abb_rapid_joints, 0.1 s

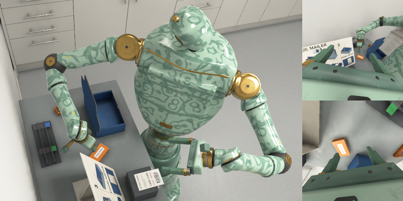R joints 48 64 -73 112 -134 101 28, 305 -309 93, -26 6 -96, -22 -98 0, 83. L joints 54 45 -42 122 -95 63 -46, 395 43 416, 9 -93 -35, -99 -7 -7, 110. Torso joints 482. Base. Camera 968 2 1435, -60 -7 -80, -30 94 15
T_ROB_R: MoveAbsJ [47.9,64.1,-72.8,112.1,-133.8,100.6,27.6], vmax, fine, tool0;
T_ROB_R: g_MoveTo 82.7;
T_ROB_L: MoveAbsJ [54.1,45.3,-41.7,122.1,-94.9,63.1,-45.6], vmax, fine, tool0;
T_ROB_L: g_MoveTo 110.0;
Set_torso [481.7];
Set_base [0.0,0.0,0.0];

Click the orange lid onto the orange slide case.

T_ROB_R: MoveAbsJ [46.1,60.1,-73.9,113.5,-137.0,100.0,33.1], vmax, fine, tool0;
T_ROB_R: g_MoveTo 78.4;
Set_base [0.0,-0.2,0.0];
